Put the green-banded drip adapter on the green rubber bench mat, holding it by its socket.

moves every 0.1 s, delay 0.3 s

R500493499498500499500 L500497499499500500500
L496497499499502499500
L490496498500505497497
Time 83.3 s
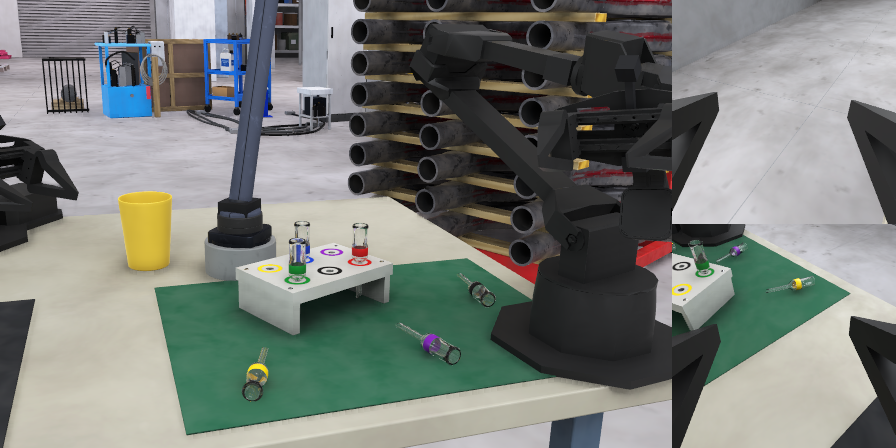C515 R424546429588528462459507409066 L550526377440514421422513562066

L481496499500511494500
L473496500501516491500
L468497504501520489500
L466498508502521488497
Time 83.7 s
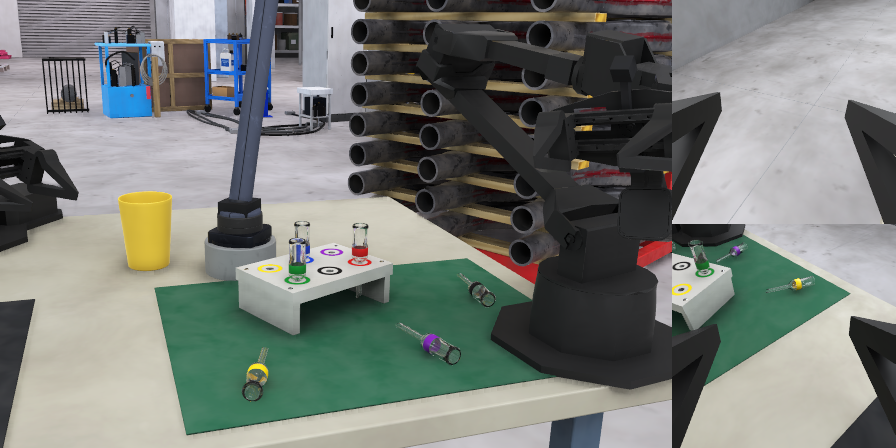C515 R424546429588528462459507409066 L548526378438515423424514564063

L465500513502522487500
L465501517502522487500
L465503521502523487500
L465504525501523488497
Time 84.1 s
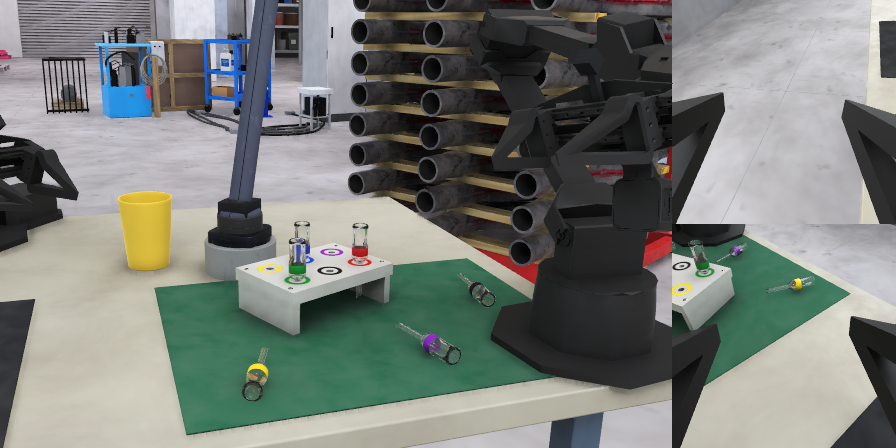C515 R424546429588528462459507409066 L538526380426525438441520578060

L466506528501523488500
L467508530501522488500
L469509532502522487500
L469509535501523487496
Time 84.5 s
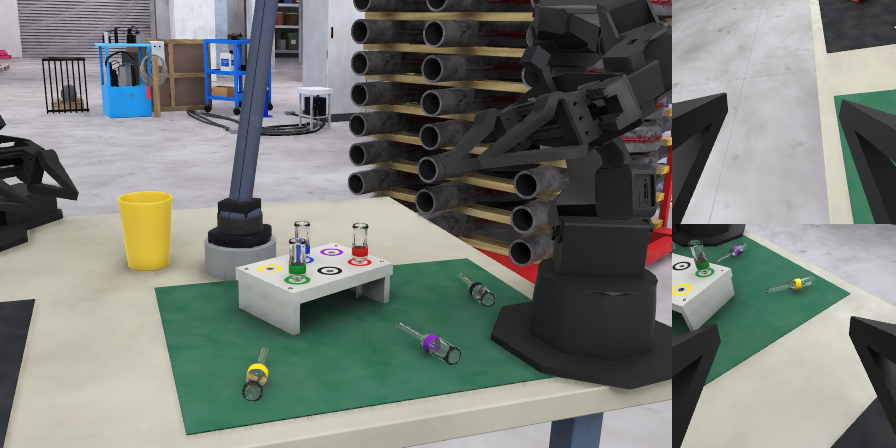C515 R424546429588528462459507409066 L527529387417537458465524591057

L470509537501523488500
L471509538501523488500
L472510538501523488500
L473511538501523488497
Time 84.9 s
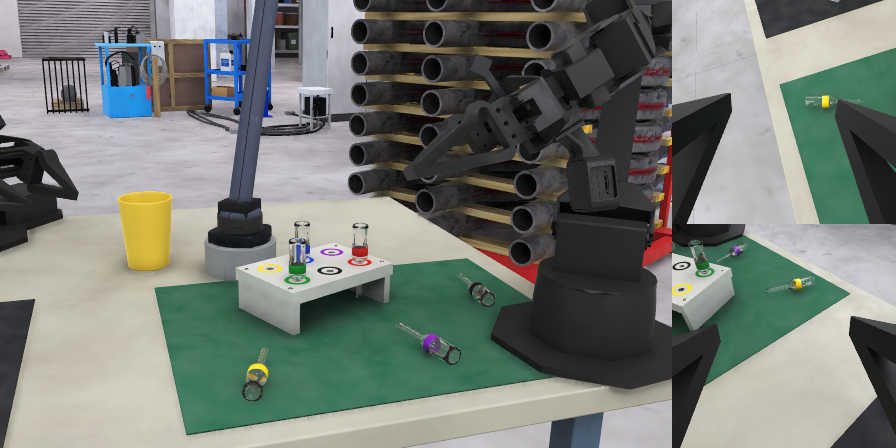C515 R424546429588528462459507409066 L518533398416550480491524597053

L474512536501523488500
L476513535501522489500
L477514534501522489500
L478514534501522489497
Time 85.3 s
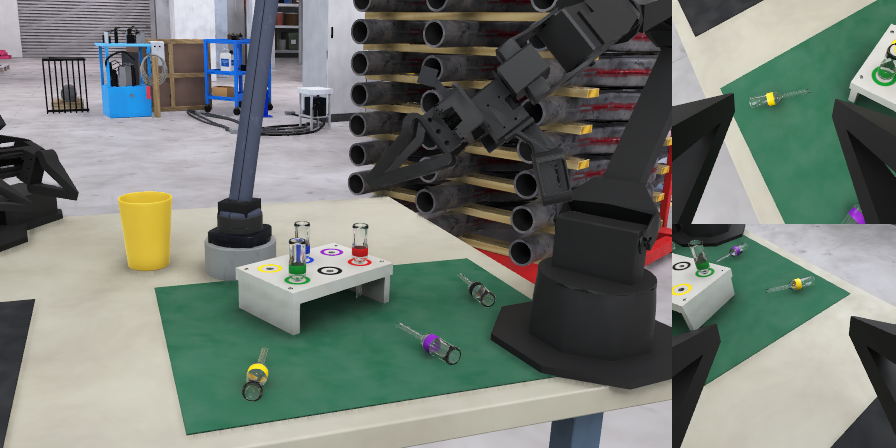C515 R424546429588528462459507409066 L509538410422562502519521596050

L479515534502522488500
L481516534502523488500
L483517532502522488500
L485517528502522489497
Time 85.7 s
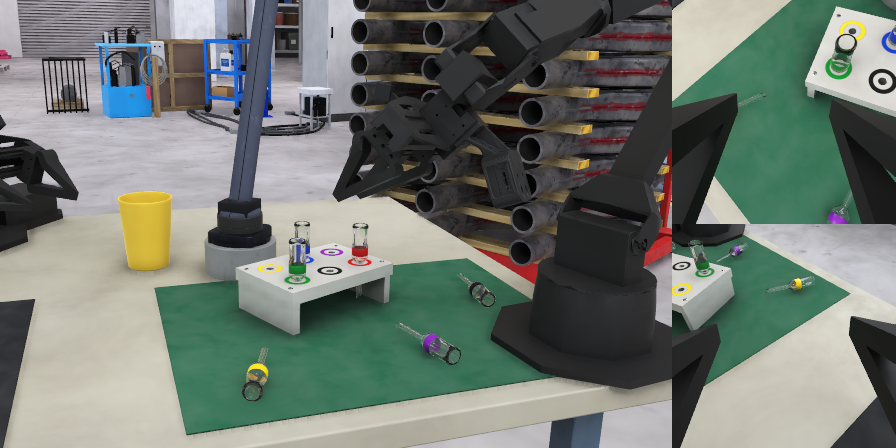C515 R424546429588528462459507409066 L503544421433572521544515589047

L488514522501519491500
L491510516501515493500
L493505510501510496500
hold
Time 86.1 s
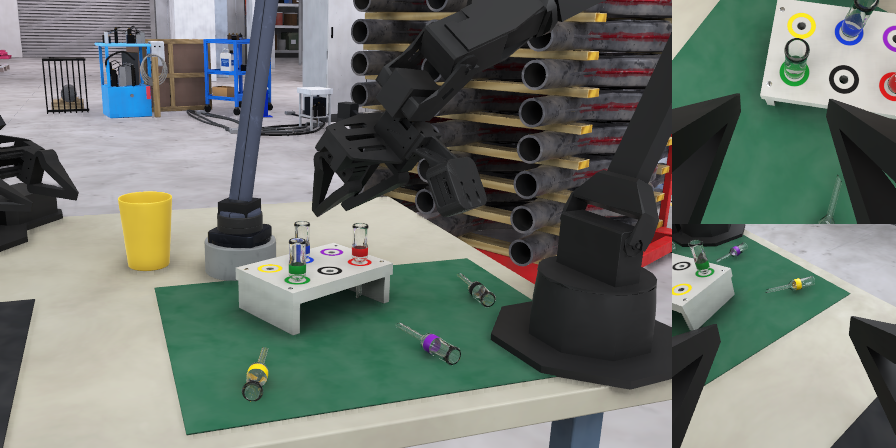C515 R424546429588528462459507409066 L498551431451579537564505576044

L496498502500503500500
hold
hold
L495498502
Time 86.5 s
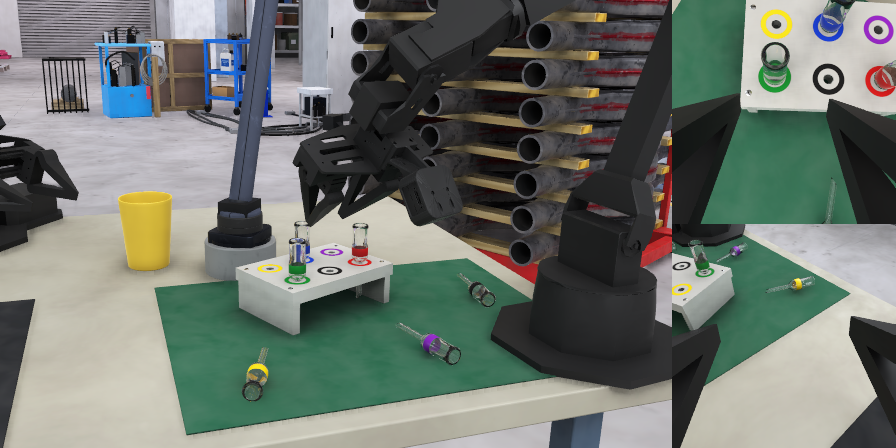C515 R424546429588528462459507409066 L497554434459581542572500569044

L494504505500500501500
L490510508500499501500
L486516511500498501496
L485520513500497501500
L486522514500497501496
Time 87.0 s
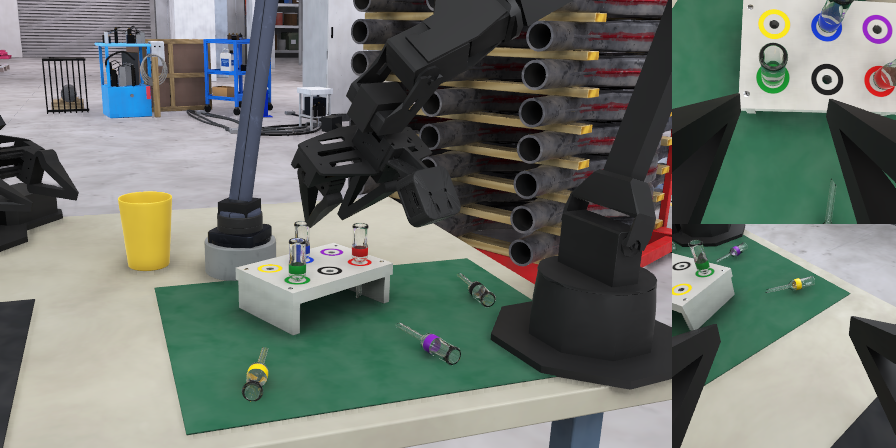C515 R424546429588528462459507409066 L497555435460581543573500569044

L488521514
L490520513500498501496
L491517510
L493513507500499501500
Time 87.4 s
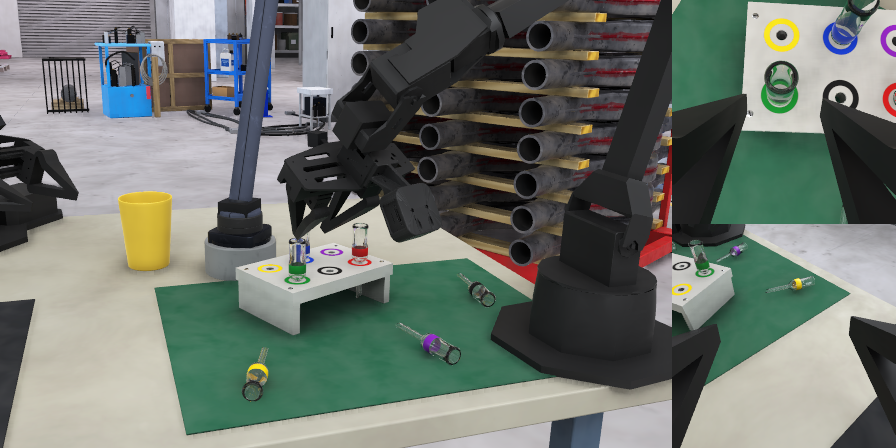C515 R424546429588528462459507409066 L493560438458581541571501570037

hold
L498505503
hold
L500501501501499501496
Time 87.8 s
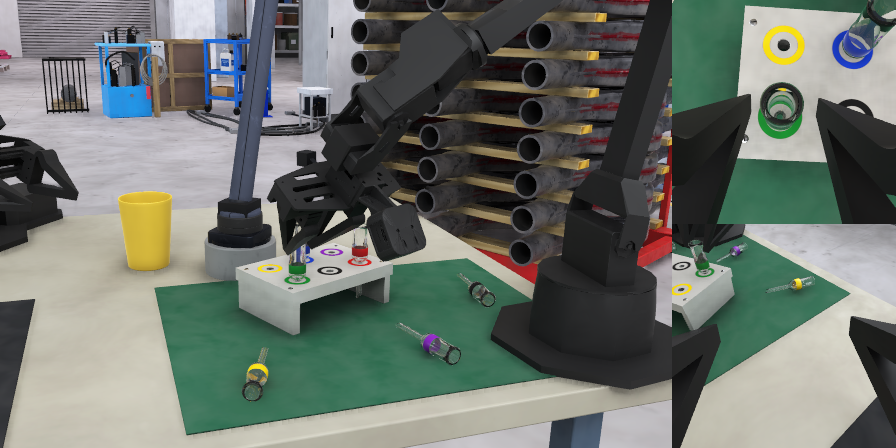C515 R424546429588528462459507409066 L490565441457581540570502572033

hold
L500500501500500500496
hold
L499500500500500500496
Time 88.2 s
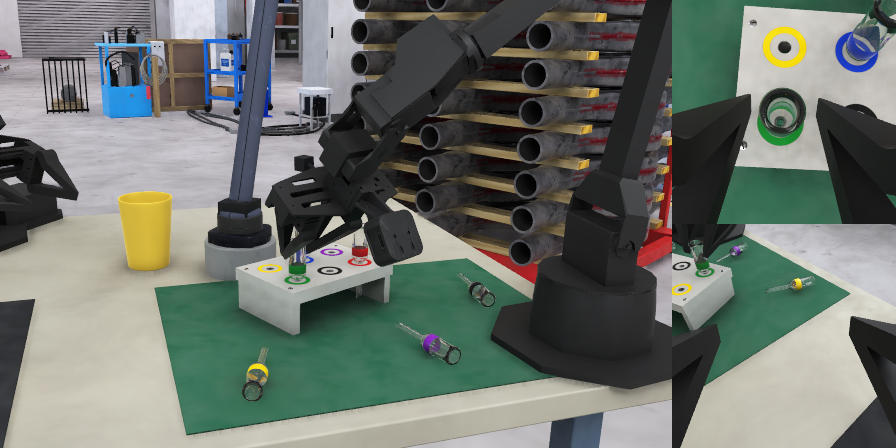C515 R424546429588528462459507409066 L489566441456580540570502572031

hold
L499499500500500501496
hold
L499499500500500501496
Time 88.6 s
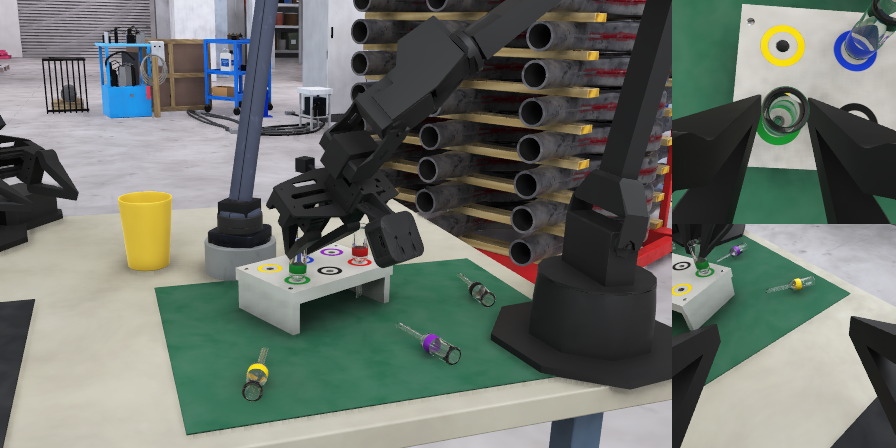C515 R424546429588528462459507409066 L489567441456581540570502572023

hold
L499499501500500500496
L498494501500499501500
L496486500500499503500
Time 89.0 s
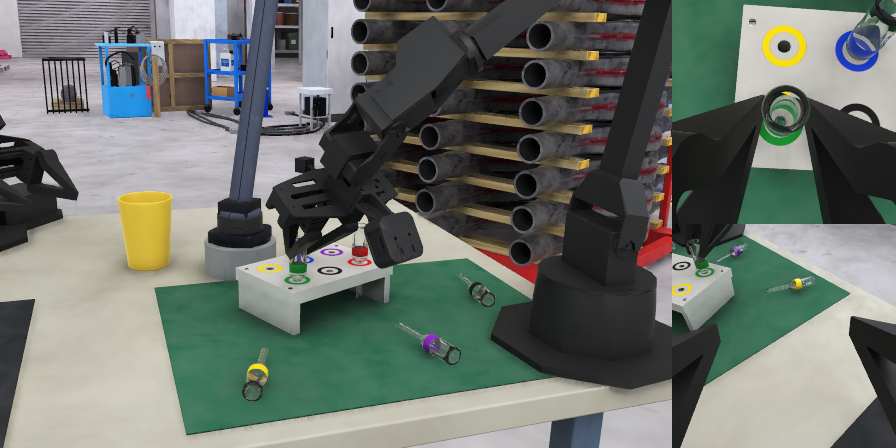C515 R424546429588528462459507409066 L489567441456580540570502572020

L496479500500500504500
L495472500
L495465500
L496461500
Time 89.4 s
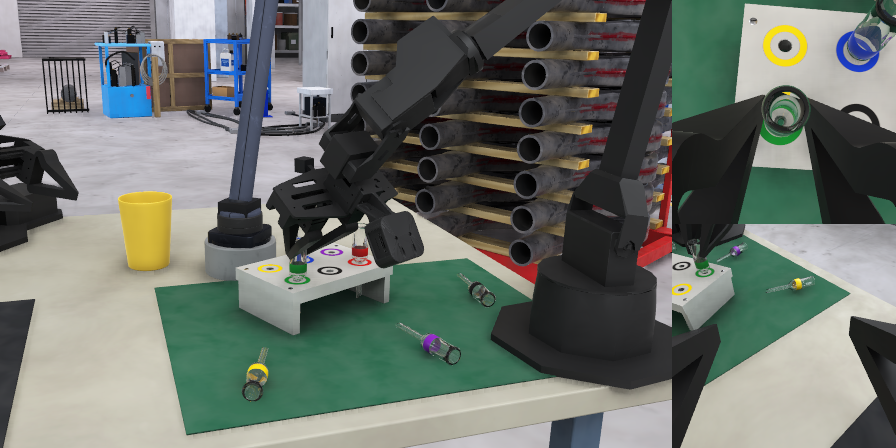C515 R424546429588528462459507409066 L489567441456581540569501572019

L496459500
L496458501
L496460501
L497464500
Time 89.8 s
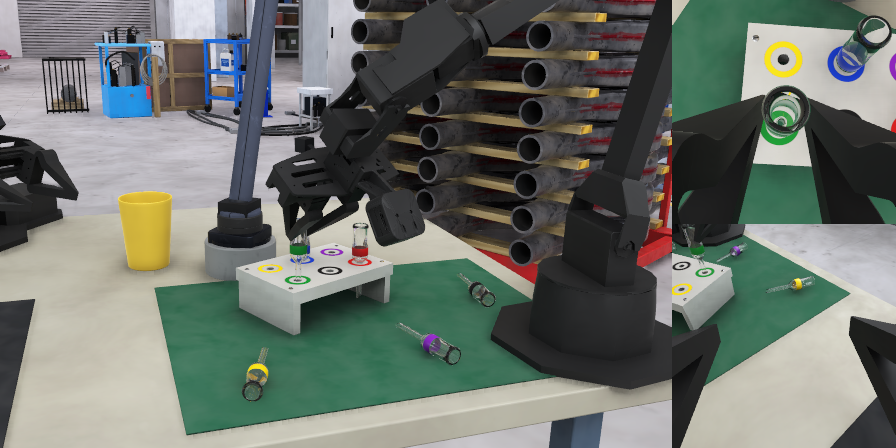C515 R424546429588528462459507409066 L489560441456580541569501572019

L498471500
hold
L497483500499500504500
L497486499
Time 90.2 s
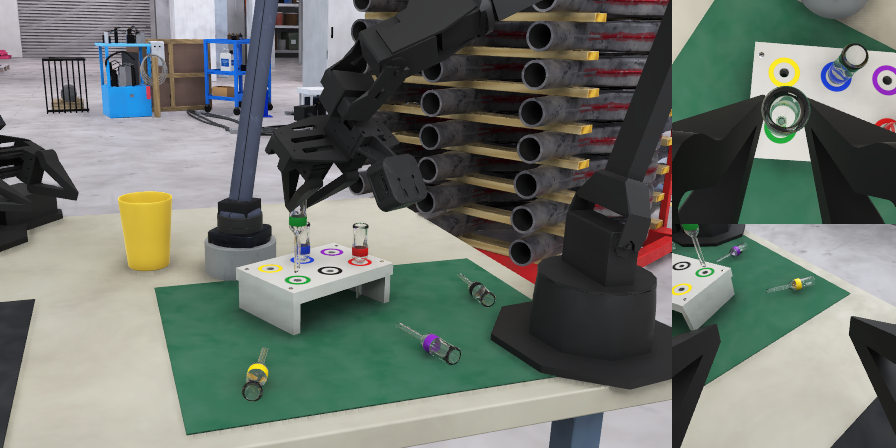C515 R424546429588528462459507409066 L489552442456580540569501572019

hold
L498487499498502505500
L499487497496505507500
L500487494493510510500
L502487491490514513500
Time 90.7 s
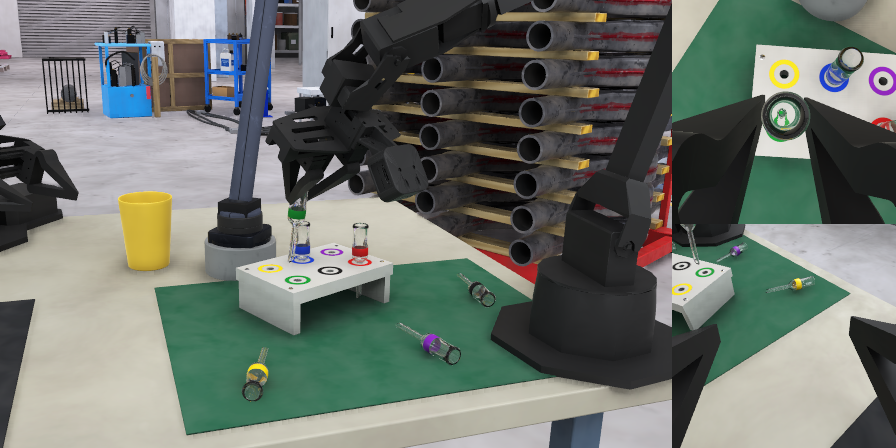C515 R424546429588528462459507409066 L489550441456580540569502572019

L504488489488516514500
L506489488487517514500
L507491488487518514500
L508493487487518514500
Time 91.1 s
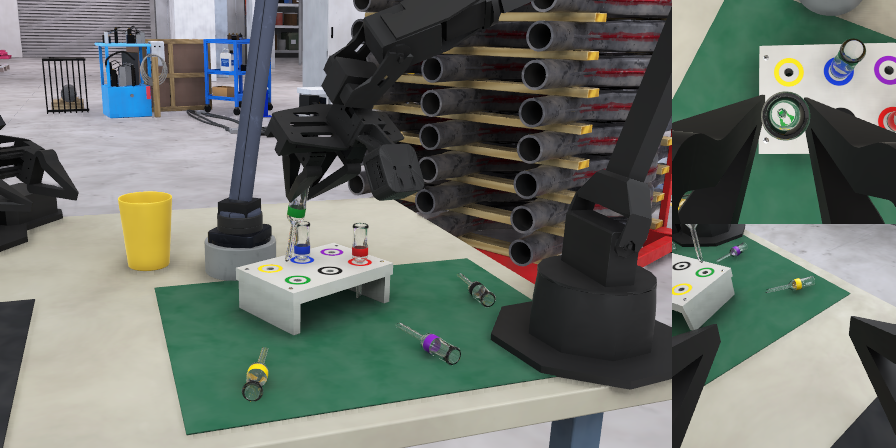C515 R424546429588528462459507409066 L489549440455580540574509567019

L509494487487518514500
L509495487487518514500
L509496487487518514500
L509497486487518514500
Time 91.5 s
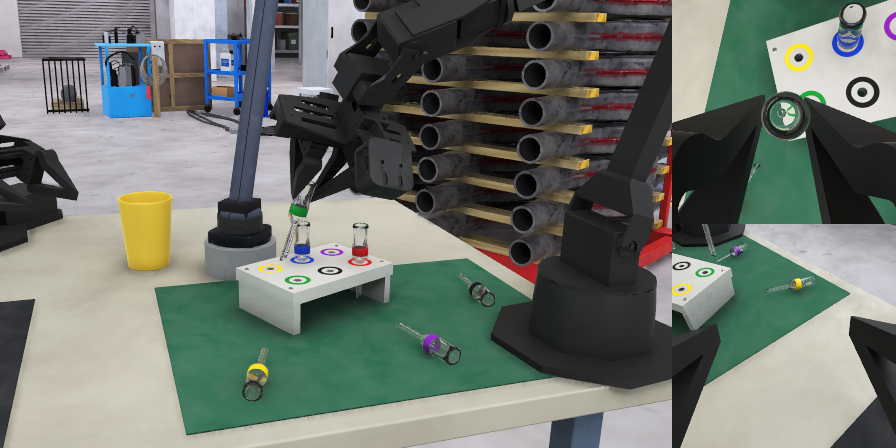C515 R424546429588528462459507409066 L491548436452579537584530545019

L509497486487518513500
L509497486487517513500
L509498486487517513500
L509498486486517514500
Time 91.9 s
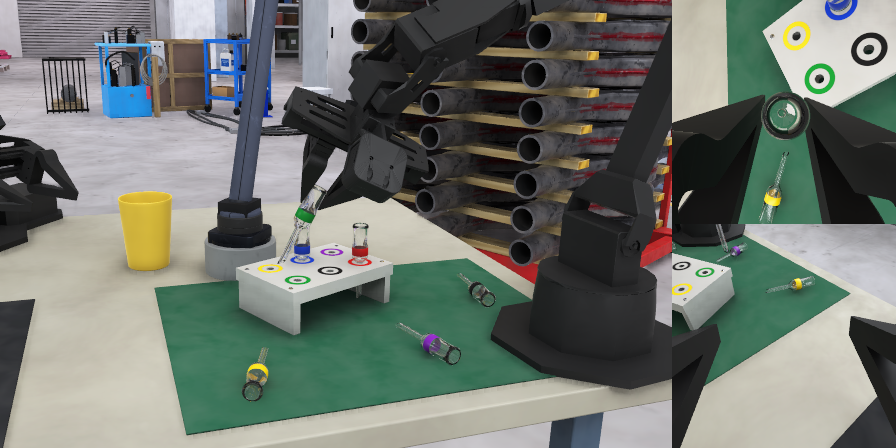C515 R424546429588528462459507409066 L493549432449578536586547521019

L509500486486518514500
L509500486486518514500
L509501486487517514500
L510502486487517513500
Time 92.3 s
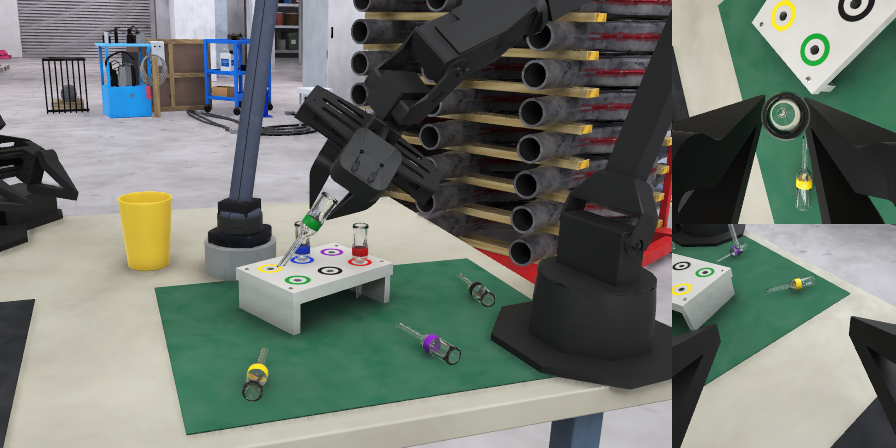C515 R424546429588528462459507409066 L496550427446577535581559495019

L509504486487517513500
L509505486486517513500
L508507486486517513500
L508509486487517512500
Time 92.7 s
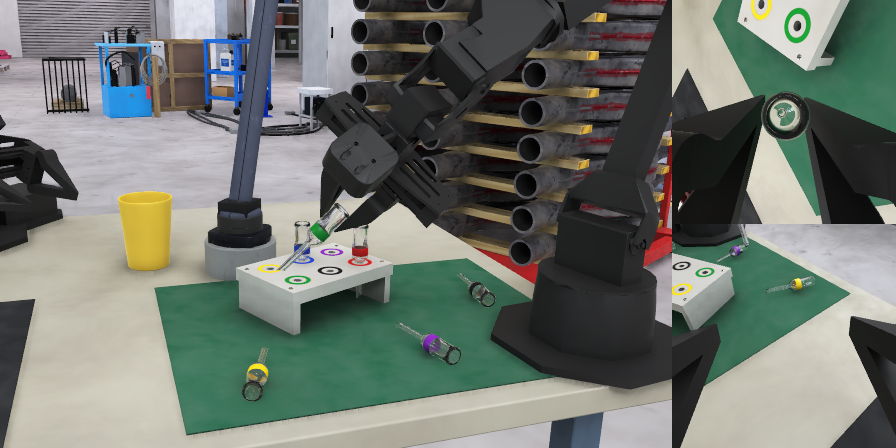C515 R424546429588528462459507409066 L499552423443574535568566469019

L508511487488517512500
L508512488488517512500
L508513488487517512500
L507514488487516512500
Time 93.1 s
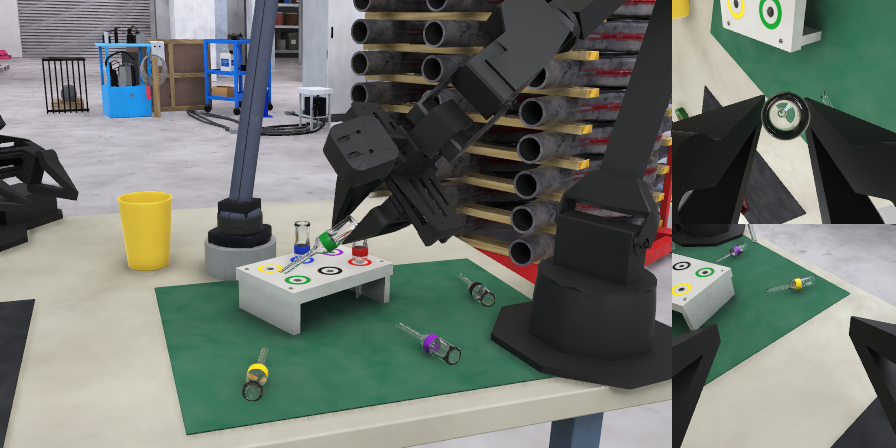C515 R424546429588528462459507409066 L501554418440572535550567445019

L507515488487516511500
L507515489488516511500
L507515490488516512500
L506516491488516512500
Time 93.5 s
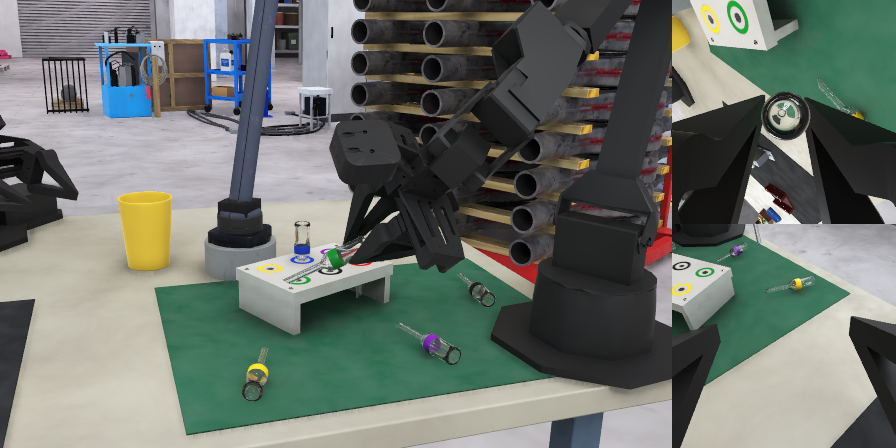C515 R424546429588528462459507409066 L504558414438570536528562427019

L506517492487516512500
L505517492487516512500
L505518493487516512500
L504518493488516513500
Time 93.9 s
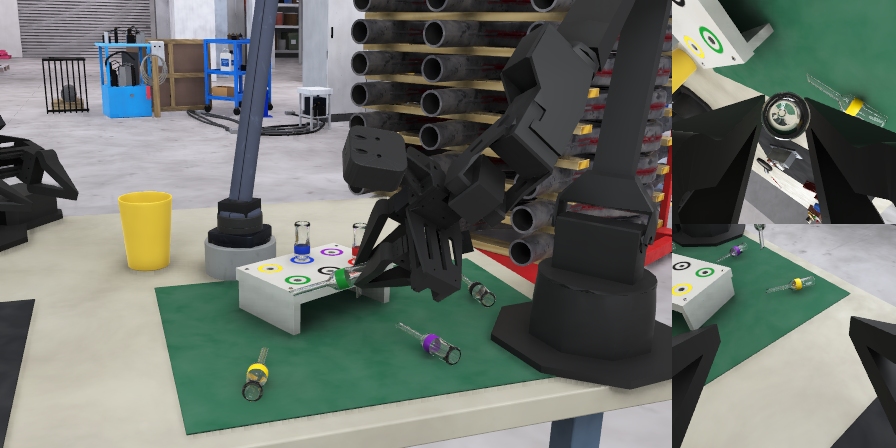C515 R424546429588528462459507409066 L506563410436567537505551414019

L504519494488516513500
L504519494488516513500
L504520496488516512500
L503519497488516512500
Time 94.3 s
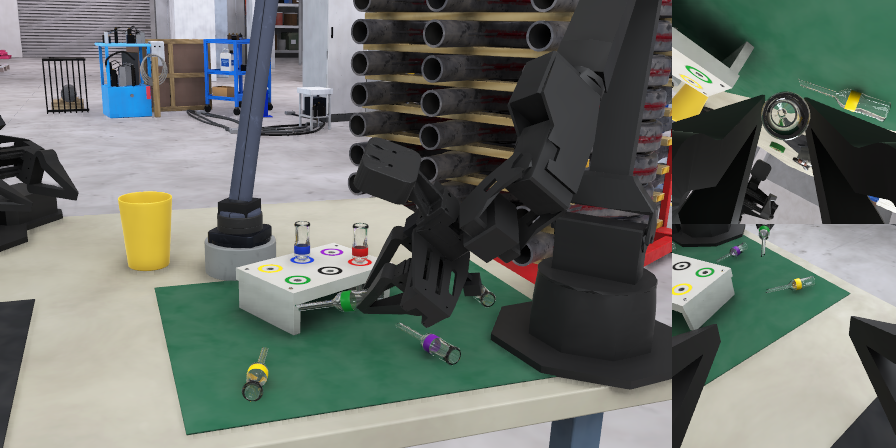C515 R424546429588528462459507409066 L508568408435565539481536408019

L502519498489515512500
L502518499490514511500
L501515499492511510500
L501511499494508507500
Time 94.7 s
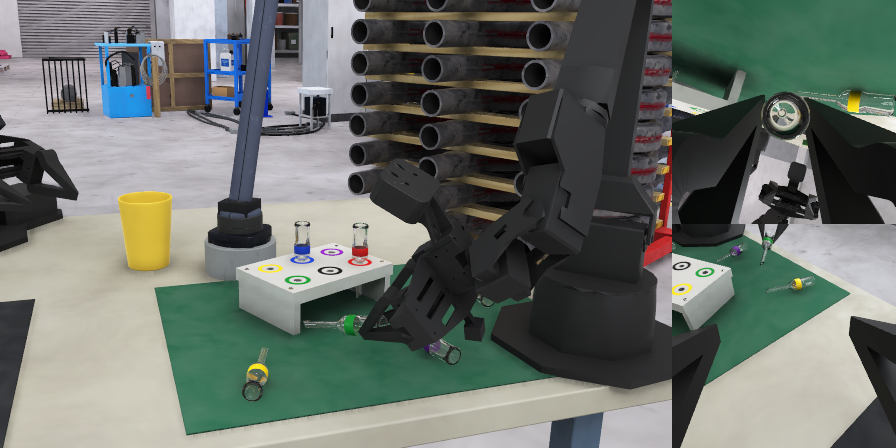C515 R424546429588528462459507409066 L509575406434562542460517410019

L500506499497504505500
hold
hold
L499499500500500501500
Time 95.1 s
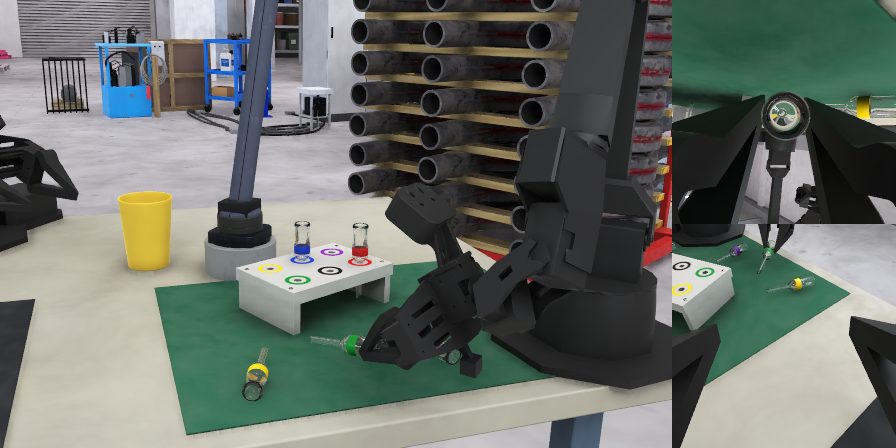C515 R424546429588528462459507409066 L510580406433560545446502416019

hold
L498501501
L497504502
L496507503
L496510504
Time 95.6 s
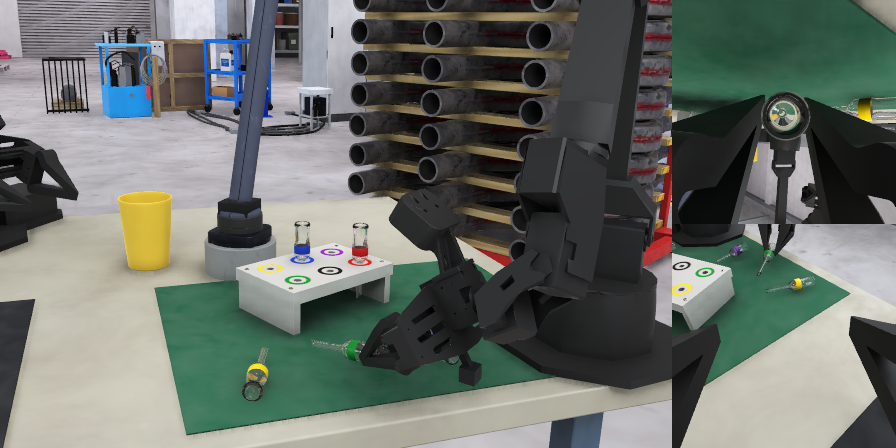C515 R424546429588528462459507409066 L510581405433559545444500417019

L497511505
L498511504501499500500
L499509503
hold
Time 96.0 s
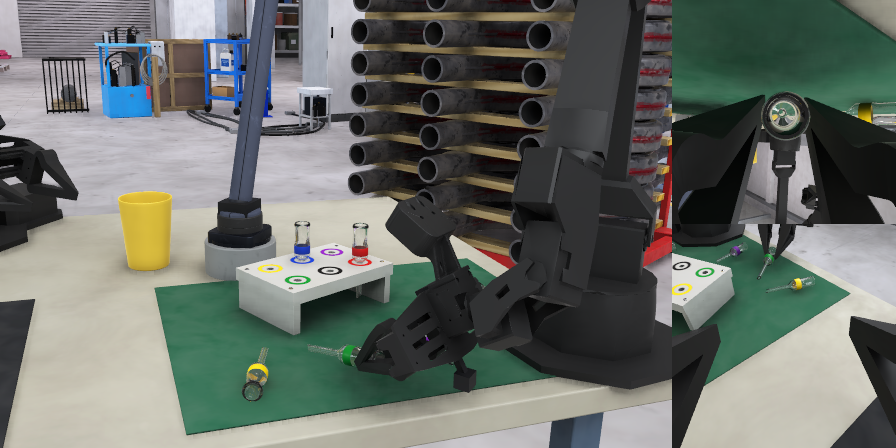C515 R424546429588528462459507409066 L509583406433559545444499417019

L500504502501500500500
hold
L500502502
hold
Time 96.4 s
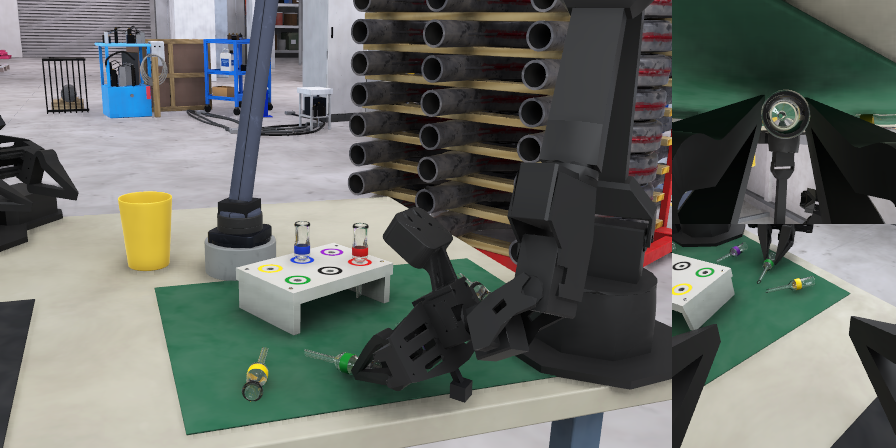C515 R424546429588528462459507409066 L508586406432559545445500417019

L500501502500500500525
hold
hold
hold
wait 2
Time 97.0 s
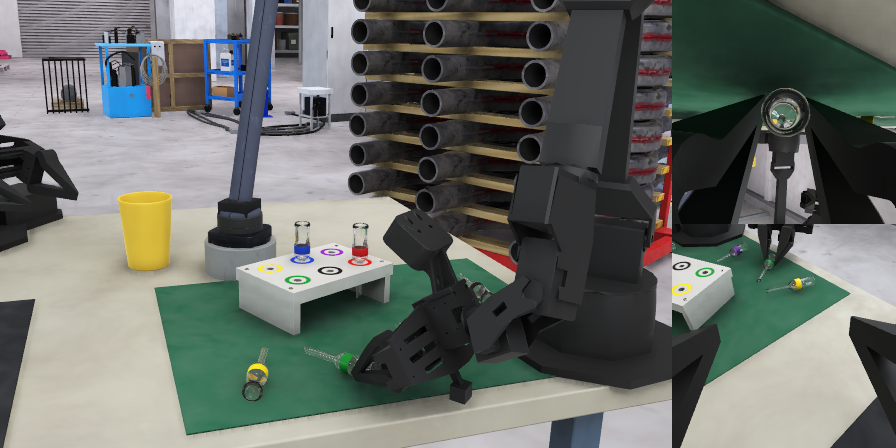C515 R424546429588528462459507409066 L508586406432558545445500417019

hold
hold
hold
L500496501
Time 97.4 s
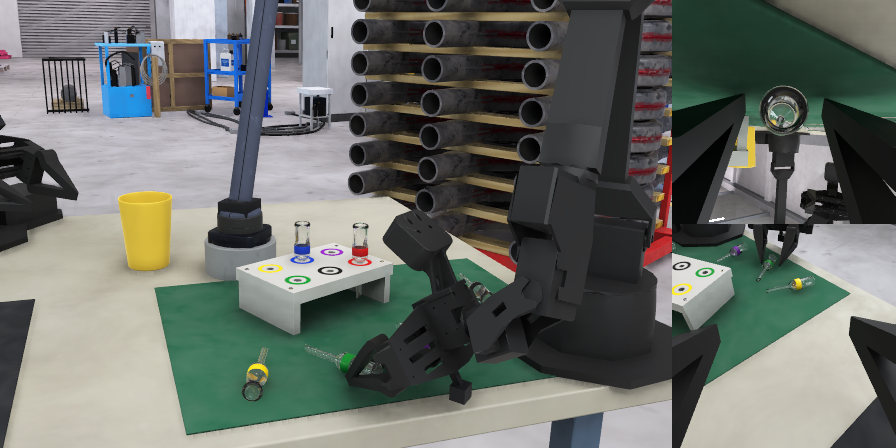C515 R424546429588528462459507409066 L508586406432559545445500417043

L501491500499500501505
L503481499
L505470497498500502508
L508458495
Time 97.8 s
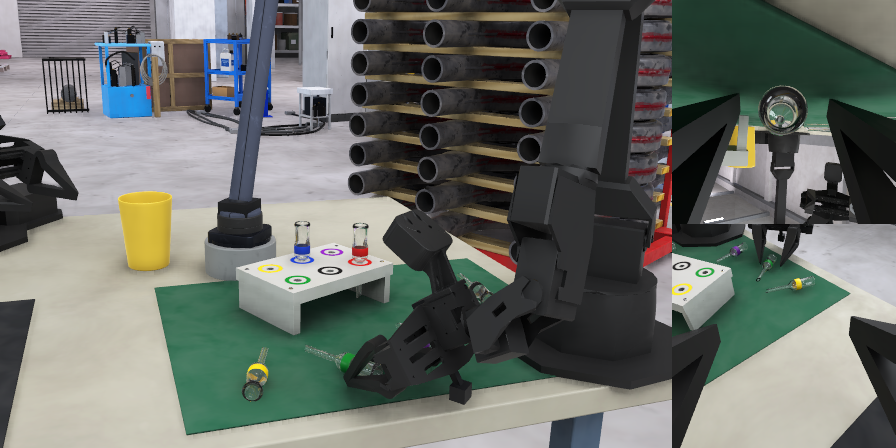C515 R424546429588528462459507409066 L508586406432559545445500417044

L511450493498500502505
L513446491
L513446488497501502506
L512453488
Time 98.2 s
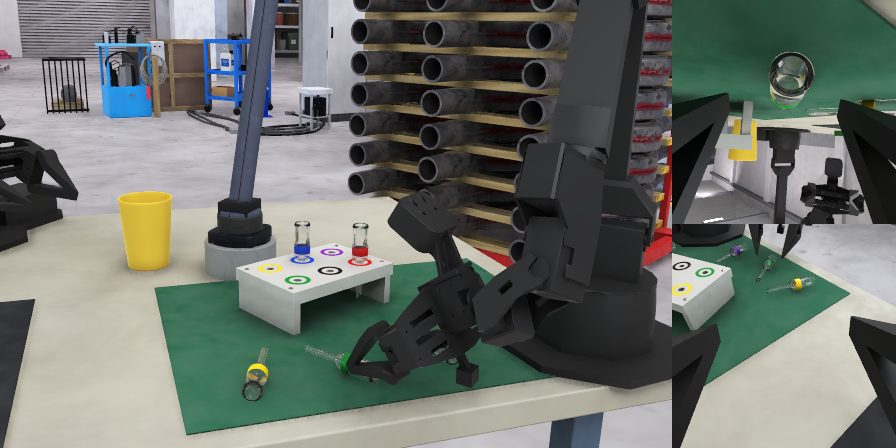C515 R424546429588528462459507409066 L510580406433558545445501417055

L510462490
L506473492
hold
hold
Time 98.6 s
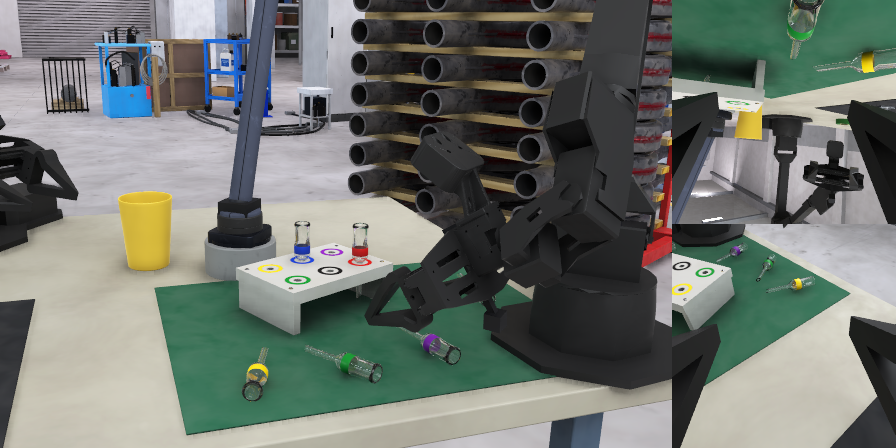C515 R424546429588528462459507409066 L514566404433558546445502417066

hold
L499492496
hold
hold
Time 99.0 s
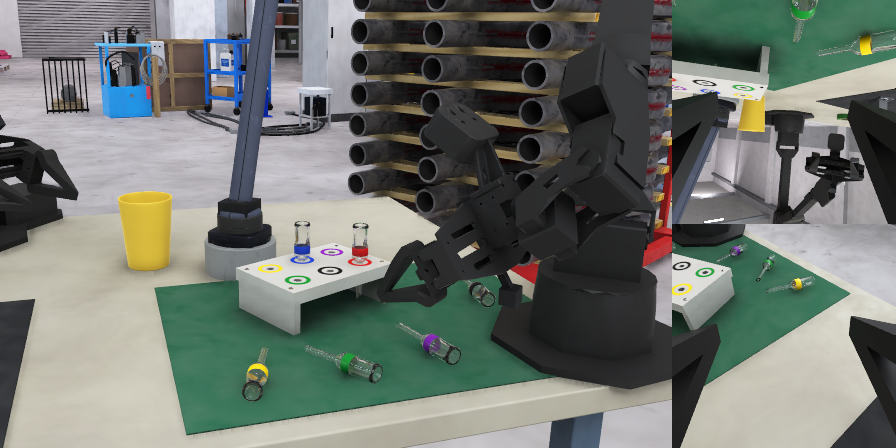C515 R424546429588528462459507409066 L516561403433558546444501417066

hold
hold
hold
hold
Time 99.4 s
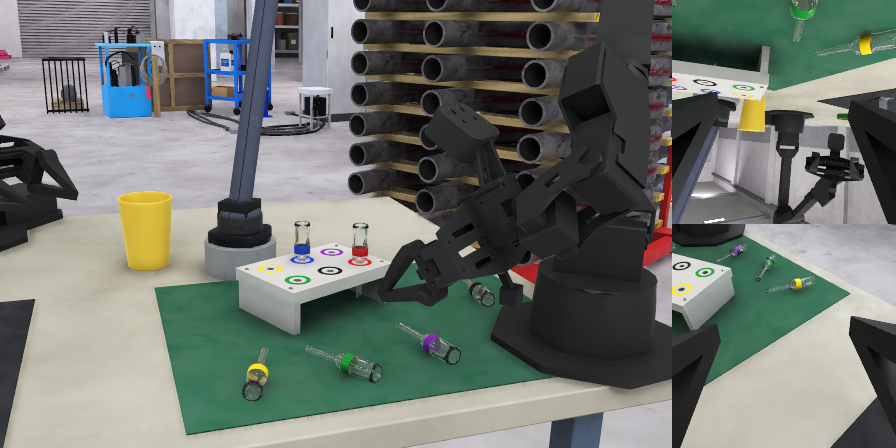C515 R424546429588528462459507409066 L516561403433558546444501417066

hold
hold
hold
hold
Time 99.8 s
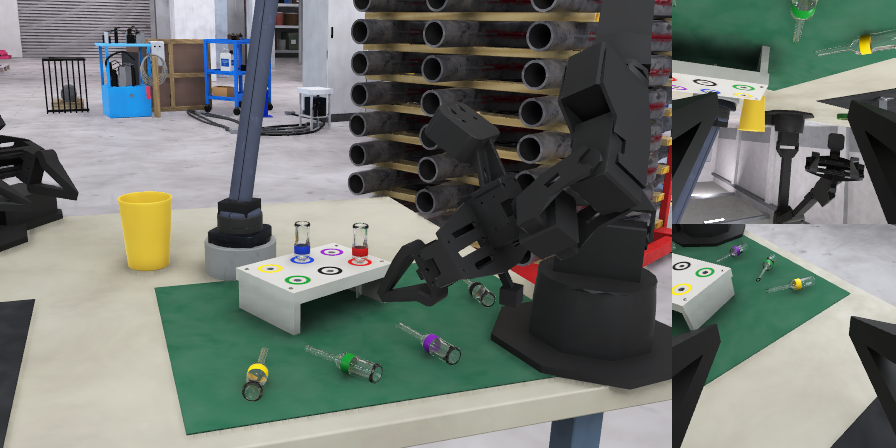C515 R424546429588528462459507409066 L516561403433558546444501417066

done
